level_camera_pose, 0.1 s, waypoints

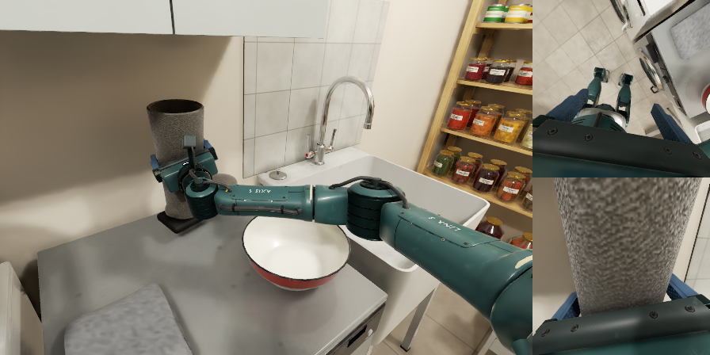R -199 272 633, -46 -8 89, 87 -27 42, 110. L 4 138 -63, 0 100 0, 14 0 99, 110. Camera 1350, 2 47 88, 100 -4 0
R450568408454492589587473542110 L501535234500600500514500599110

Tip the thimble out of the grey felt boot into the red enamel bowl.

R450568408454491588586473542100
